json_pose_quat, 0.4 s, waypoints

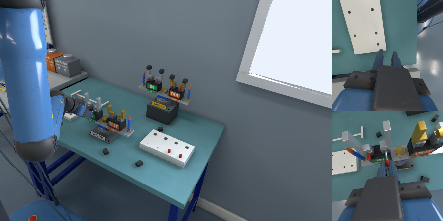R 370 -92 135, 71 0 -71, 0 -100 0, 11. L 400 304 103, -10 -32 -94, -96 29 0, 25. Base. Camera -278 -787 779, 76 34 -55, 46 -88 10
{"right": {"position": [0.370, -0.092, 0.135], "rotation": [0.001, -0.924, -0.001, -0.383], "gripper": 0.011}, "left": {"position": [0.400, 0.304, 0.103], "rotation": [0.139, 0.585, -0.792, 0.102], "gripper": 0.025}, "base": [0.000, 0.000, 0.000]}

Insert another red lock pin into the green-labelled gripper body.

{"right": {"position": [0.374, -0.092, 0.136], "gripper": 0.000}}
